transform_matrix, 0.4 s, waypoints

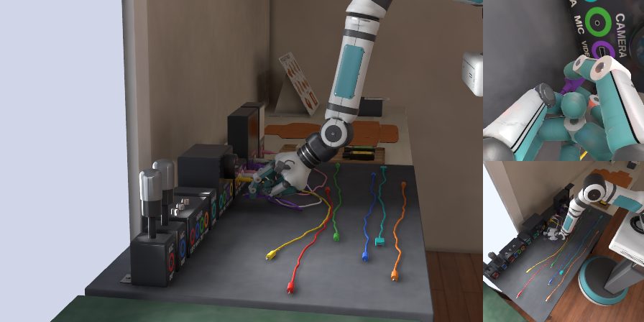R 658 211 34, 74 -3 -67, 16 -96 23, 26, tips 0 22 117, 18 -10 145, 7 18 144, 18 -13 96, 23 8 74. Base. Camera 360 1984 519, 19 -96 -21, -98 -19 0
matrix: 0.649 0.162 0.743 0.658 0.279 -0.960 -0.035 0.211 0.708 0.230 -0.668 0.034; gripper: 0.026; thumb: 0.000 0.022 0.117; index: 0.018 -0.010 0.145; middle: 0.007 0.018 0.144; ring: 0.018 -0.013 0.096; little: 0.023 0.008 0.074
base: 0.000 0.000 0.000

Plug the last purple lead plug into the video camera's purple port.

matrix: 0.635 0.140 0.759 0.679 0.269 -0.962 -0.048 0.211 0.724 0.235 -0.649 0.034; thumb: 0.000 0.032 0.091; index: 0.010 0.002 0.139; middle: 0.009 0.004 0.139; ring: 0.012 -0.017 0.093; little: 0.019 0.006 0.093
